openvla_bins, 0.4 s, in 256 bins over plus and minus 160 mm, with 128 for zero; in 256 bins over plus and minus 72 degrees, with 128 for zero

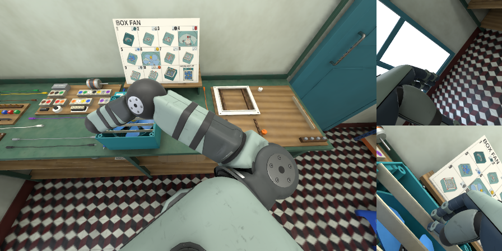R -298 -101 661, -1 14 99, -6 -99 14, 0, tips 14 37 102, 21 45 106, 6 44 106, -8 36 47. L -524 548 206, 0 54 84, 100 3 -2, 81, tips 13 10 103, 18 -89 104, 3 -89 105, -11 -90 102. Base. Head -37 57. Camera 640, 0 -54 -84

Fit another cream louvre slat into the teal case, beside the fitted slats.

127 132 134 128 128 128 0 128 128 128 128 128 128 128 128 128 128 128 128 128 128 128 128 128 128 255 128 128 128 128 128 128 128 128 128 128 128 128 128 128 128 128 128
